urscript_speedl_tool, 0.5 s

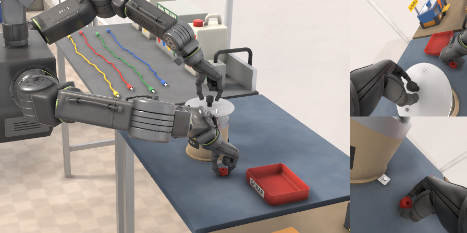R 158 822 1446, 0 100 1, 93 0 38, 13, tips 13 20 104, 13 54 105, 6 37 53, -8 36 47, -18 35 43. L 117 655 1589, 0 100 0, -99 0 13, 19, tips 12 -17 104, 13 -61 105, 5 -36 63, -8 -34 55, -18 -33 50. Base. Camera 836, 1 41 91, 100 -2 0

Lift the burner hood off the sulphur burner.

speedl(in_tool([0.000, 0.000, 0.000, 0.00, 0.00, 0.00]), a=5) # right
rq_move(182) # right
set_thumb([-0.002, -0.021, 0.001]) # right
set_index([0.000, 0.027, 0.001]) # right
set_middle([0.000, -0.001, 0.006]) # right
set_ring([0.000, 0.001, 0.004]) # right
set_little([-0.001, -0.002, 0.004]) # right
speedl(in_tool([0.000, 0.000, 0.001, 0.00, 0.00, 0.00]), a=5) # left
rq_move(255) # left
set_thumb([0.002, -0.020, -0.007]) # left
set_index([0.003, 0.023, -0.008]) # left
set_middle([0.000, 0.000, -0.006]) # left
set_ring([0.000, 0.000, -0.006]) # left
set_little([0.000, 0.000, -0.004]) # left
set_base([0.000, 0.000, 0.000])
